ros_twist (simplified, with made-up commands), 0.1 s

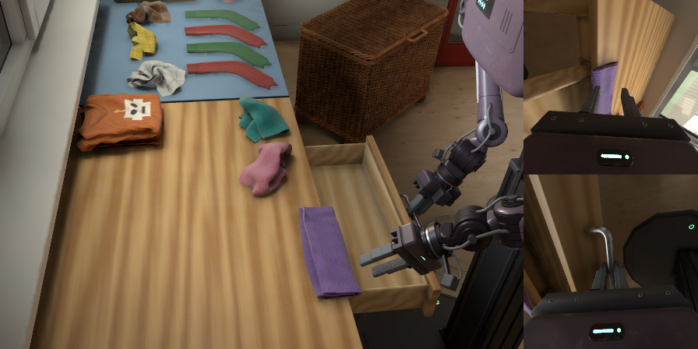R 91 -168 680, 50 1 -86, -87 0 -50, 12. L 305 122 841, 74 -21 -63, 65 0 76, 38. Base. Camera 645 842 1717, -12 -75 -65, -99 13 3

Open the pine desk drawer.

right_twist: {linear: {x: -0.019, y: -0.001, z: 0.000}, angular: {x: 0.00, y: 0.00, z: 0.00}}
right_gripper: {position: 0.000}
left_twist: {linear: {x: 0.000, y: 0.000, z: 0.000}, angular: {x: 0.00, y: 0.00, z: 0.00}}
left_gripper: {position: 0.038}
cmd_vel: {linear: {x: 0.000, y: 0.000}, angular: {z: 0.00}}
